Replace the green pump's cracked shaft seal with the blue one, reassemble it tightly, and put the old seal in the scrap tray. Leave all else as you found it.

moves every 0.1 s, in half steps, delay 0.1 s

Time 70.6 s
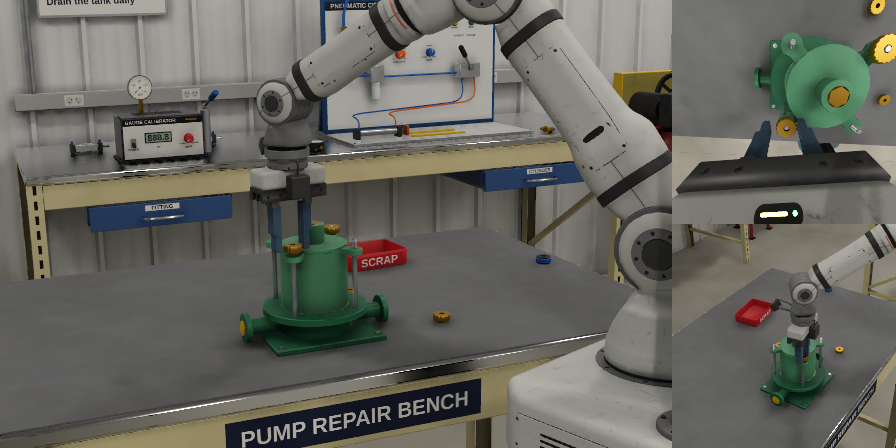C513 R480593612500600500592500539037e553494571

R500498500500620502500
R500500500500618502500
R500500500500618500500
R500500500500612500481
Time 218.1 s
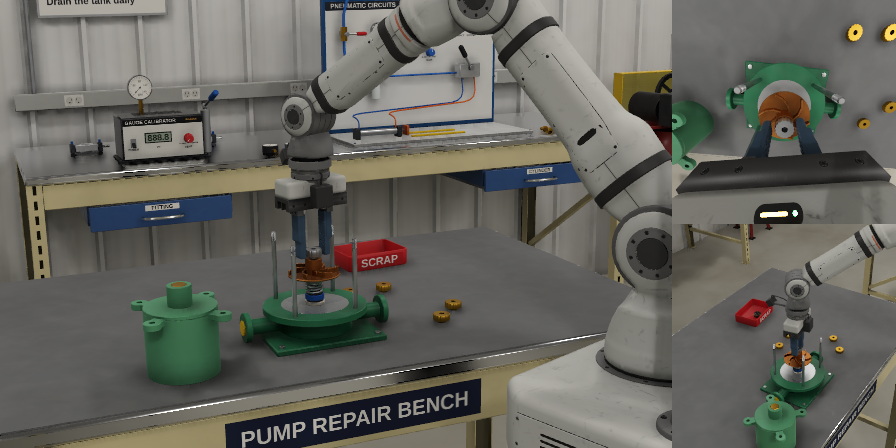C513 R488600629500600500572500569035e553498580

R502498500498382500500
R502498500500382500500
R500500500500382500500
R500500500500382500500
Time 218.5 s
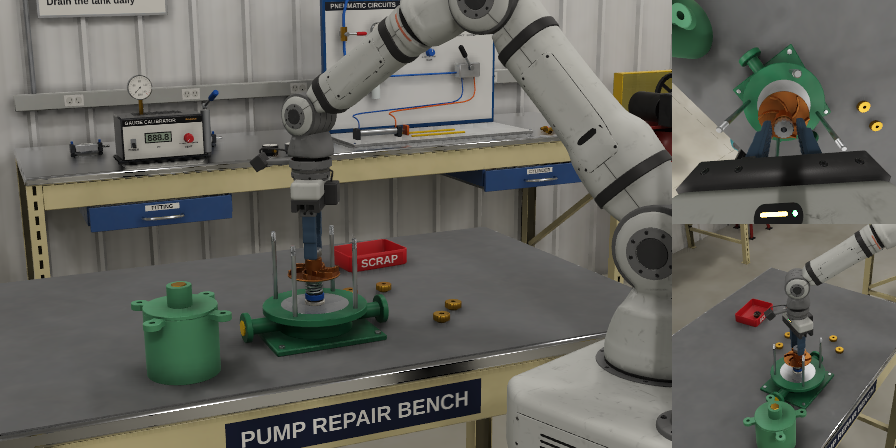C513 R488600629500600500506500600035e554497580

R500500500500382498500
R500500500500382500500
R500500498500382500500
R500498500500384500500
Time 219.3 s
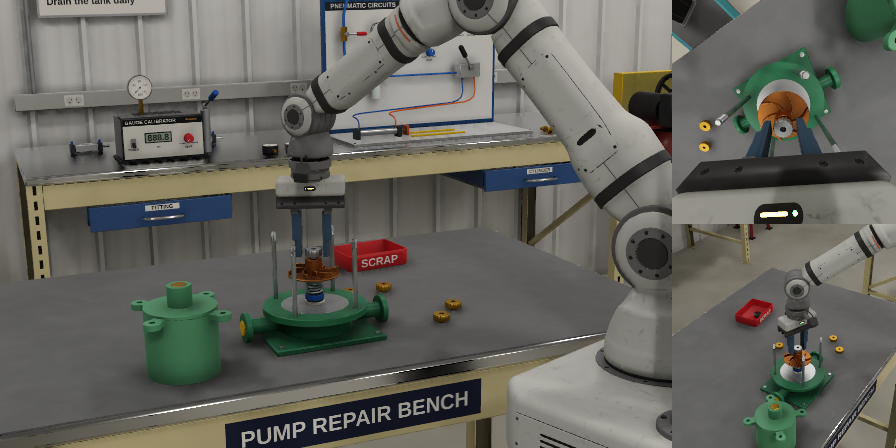C513 R488600629500600500400500494032e554497580

R500500500500496500500
hold
hold
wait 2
R498500500500546500500
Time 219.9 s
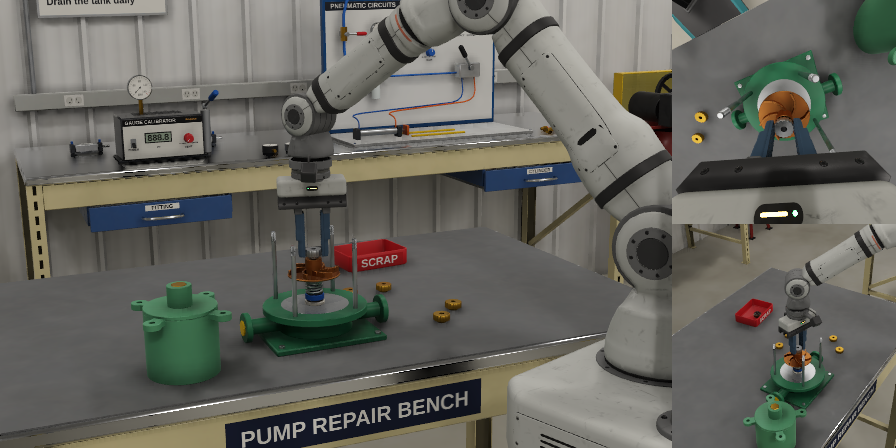C513 R489600629500600500400500492027e554497580

R498500500500592500500
R498500500500614500500
R498500500500618500500
R498500500502618500500
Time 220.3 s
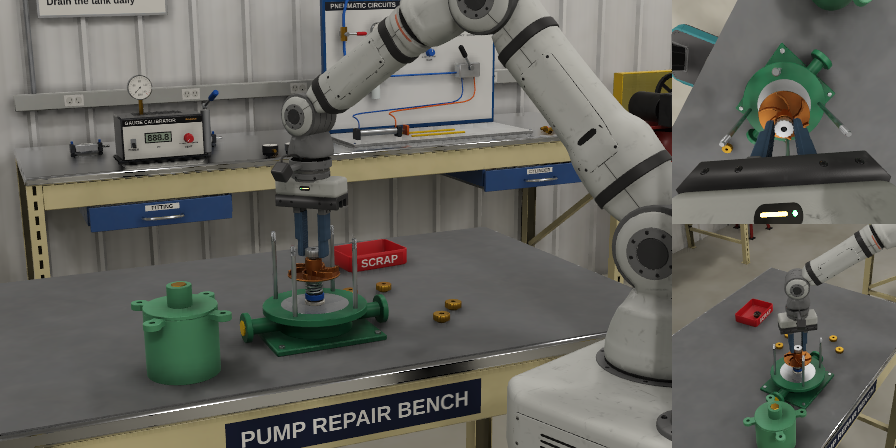C513 R489600629500600500420500561027e554498580

R498500500502618500500
R498500500500616500500
R498500500500616502500
R498500500500618502500
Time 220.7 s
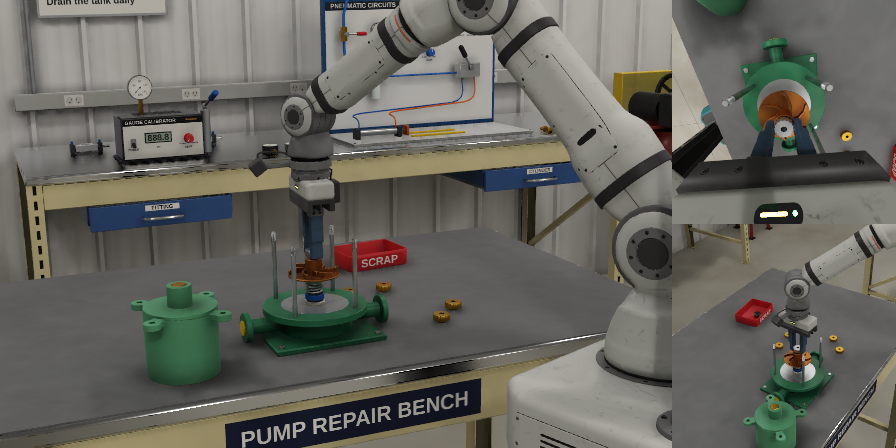C513 R489600629501600500491500600027e553498580

R498500500502618502500
R498500500502616500500
R498500500500616500500
R498500500500616500500
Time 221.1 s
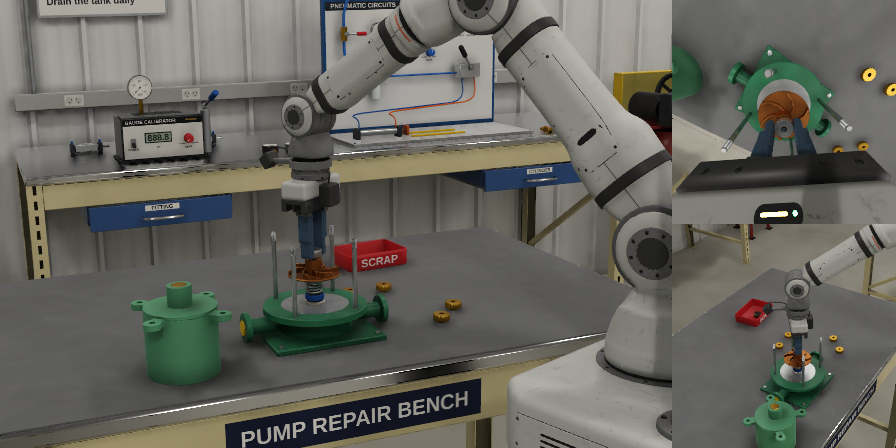C513 R489600629501600500560500580027e554498580

R498500500502616500500
R498500500502616500500
R498500500502614500500
R498500500502602500500
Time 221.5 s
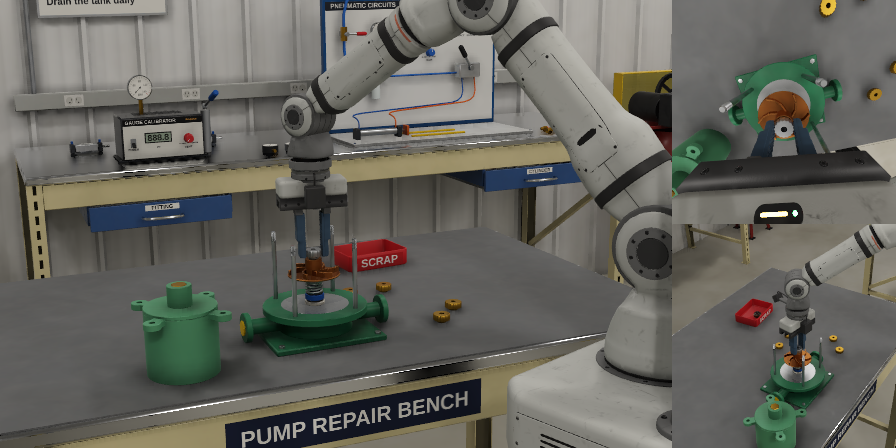C513 R489600629501600500600500509026e553498580

R498500500500590500500
R498500500500586502500
R498500500500584500500
R498500500502584500500
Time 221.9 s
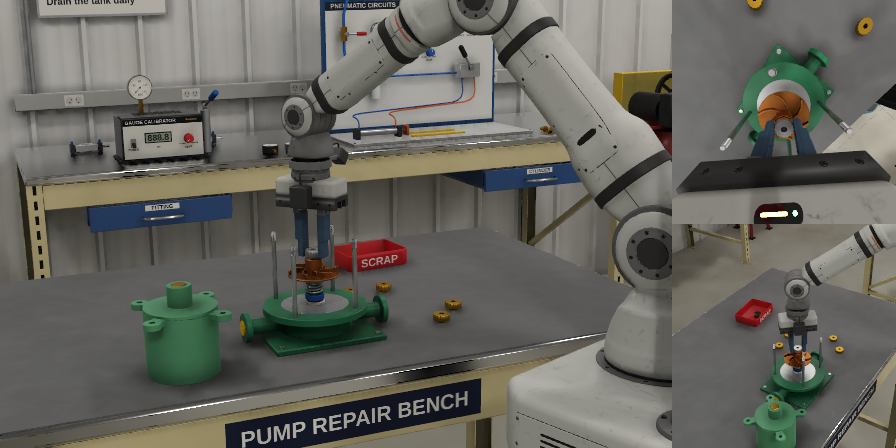C513 R489600629500600500581499441027e553498580

R498500500502586500500
R500500500502586502500
R500500502500584502500
R500500502500584500500
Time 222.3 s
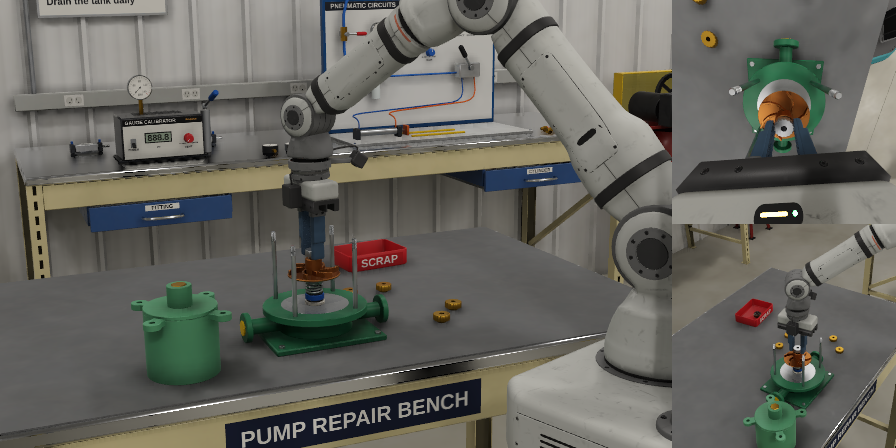C513 R488600629500600500533500406027e554497580

R500500500500580500500
R500500500500552500500
hold
R500498500500506500500
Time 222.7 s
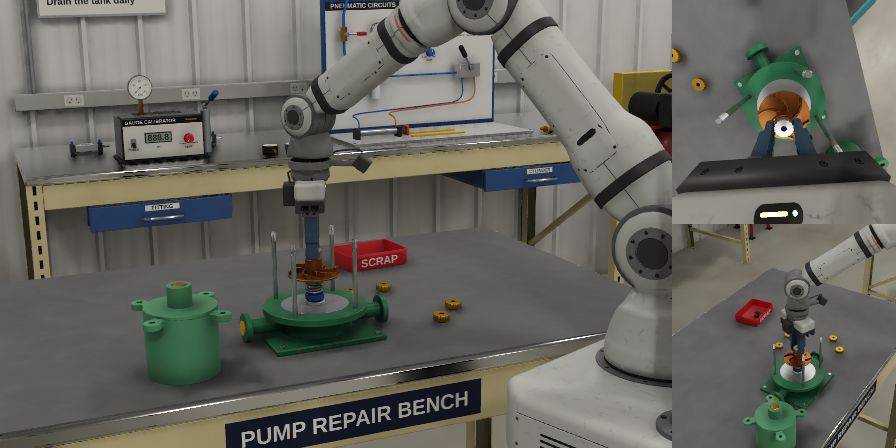C513 R488600629500600500497500400026e553498580

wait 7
R500496500500500500518
hold
hold
hold
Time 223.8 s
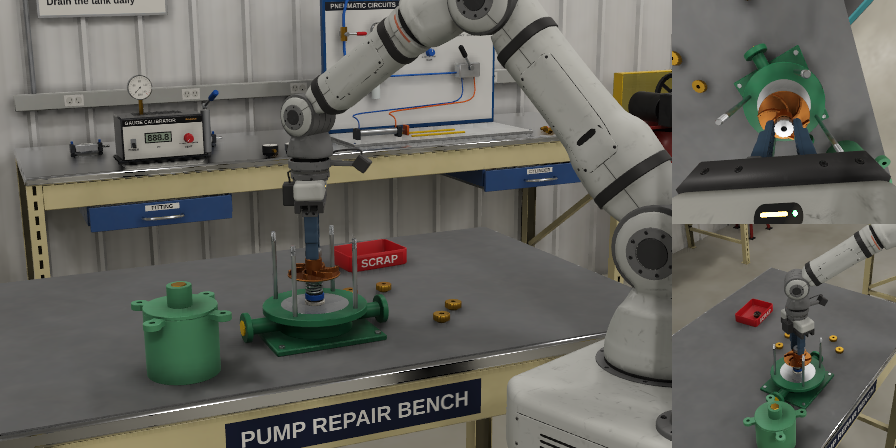C513 R488600629500600500495500400026e553498580

hold
hold
hold
hold
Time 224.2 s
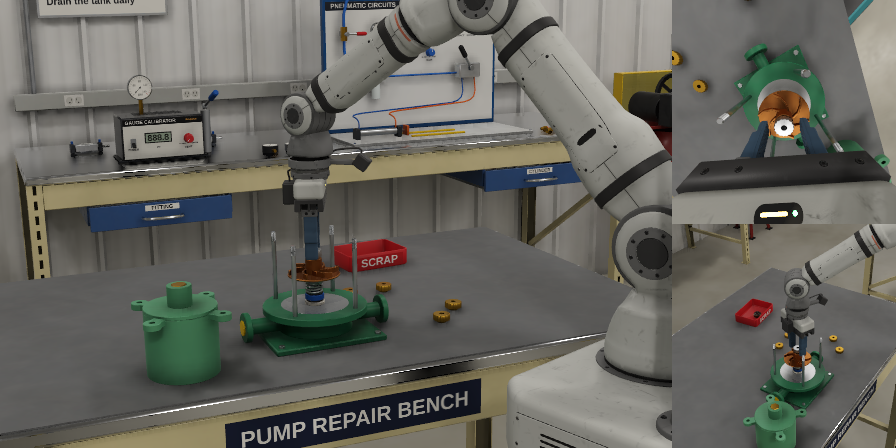C513 R488600629500600500495500400044e554498580

R500490500500498500500
R500468500500494500500
R492448492500474500500
R475434479500442500500
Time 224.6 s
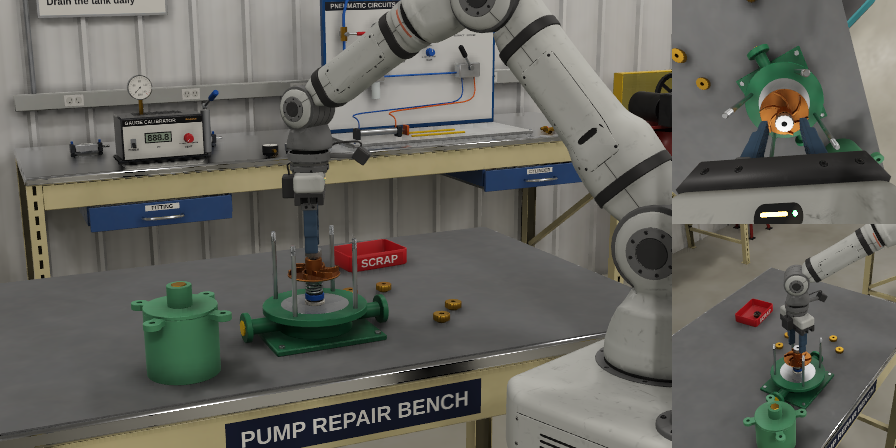C513 R488596629500600500499500400044e554497579

R450444460500420500510
R426468441500414500500
R411492430500414500500
R405500426500416500500
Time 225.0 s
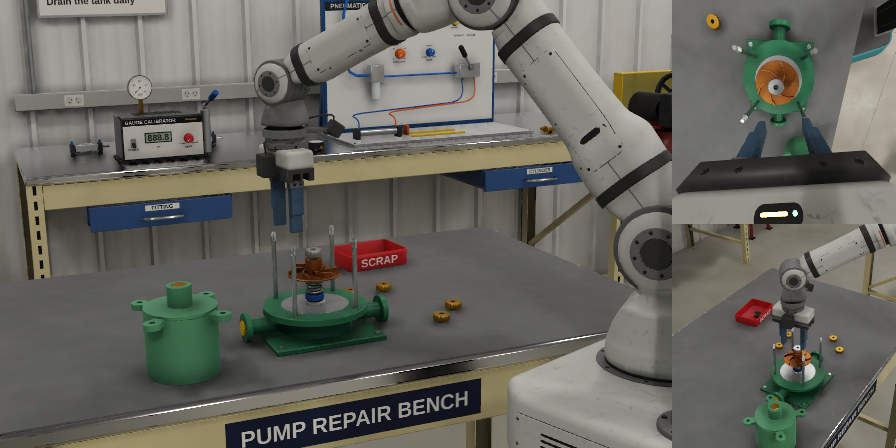C513 R476586619500600500553500415054e552496575

R407502426500416500500
R407500426500416500500
R407500428498416500500
R407500428498416500500
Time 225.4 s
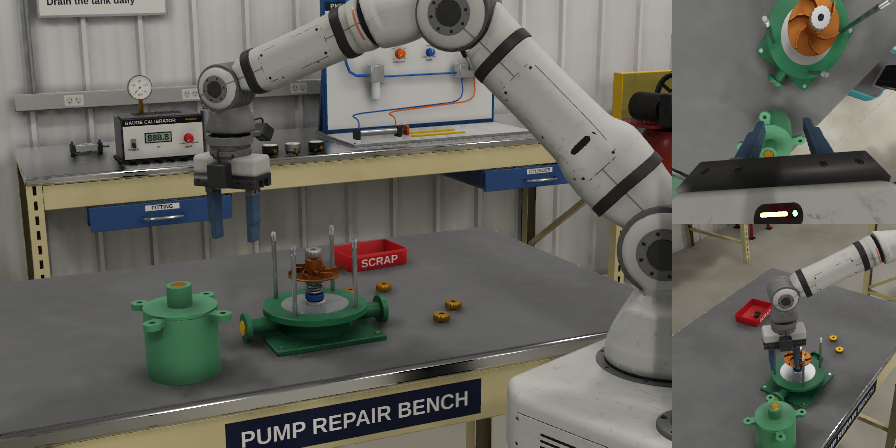C513 R457586603500600501592500462054e541502569

R415512433500418500500
R432528445500418500500
R455542464498432500500
R479544483498454500500
